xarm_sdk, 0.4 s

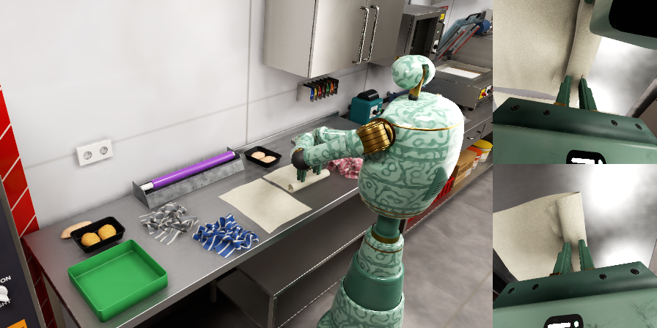R 450 -37 52, -1 0 -100, -100 0 1, 16. L 454 83 52, -1 0 -100, -100 1 1, 16. Base. Camera -657 1504 1105, 64 -60 -48, -67 -74 3
right.set_servo_cartesian([449.6, -36.6, 51.7, 179.7, 0.3, -90.1])
right.set_gripper_position(123)
left.set_servo_cartesian([454.0, 82.6, 51.6, 179.6, -0.2, -90.3])
left.set_gripper_position(123)
base.move(0.0, 0.0, 0.0)

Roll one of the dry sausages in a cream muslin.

right.set_servo_cartesian([460.1, -36.7, 50.2, 179.7, 0.3, -90.0])
left.set_servo_cartesian([464.8, 82.3, 50.1, 179.6, -0.2, -90.3])
base.move(0.0, 0.1, 0.0)
